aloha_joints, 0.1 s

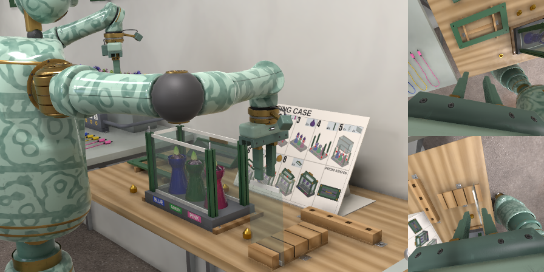R joints 101 70 -97 101 -122 105 77, 460 -402 220, 0 0 -100, -98 -19 0, 26. L joints 119 76 -91 108 155 -139 67, 402 409 366, 0 0 -100, -34 -94 0, 34. Torso joints 339. Base. Camera -182 -1353 600, 45 86 -24, 88 -47 -5
[2.084, 1.320, -1.585, 1.879, 2.708, -2.420, 1.170, 0.31, 1.756, 1.217, -1.685, 1.755, -2.131, 1.831, 1.340, 0.24, 0.339, 0.000, 0.000, 0.000]

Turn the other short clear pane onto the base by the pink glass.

[2.084, 1.319, -1.585, 1.879, 2.708, -2.420, 1.170, 0.31, 1.728, 1.220, -1.687, 1.749, -2.128, 1.797, 1.339, 0.24, 0.339, 0.000, 0.000, -0.001]
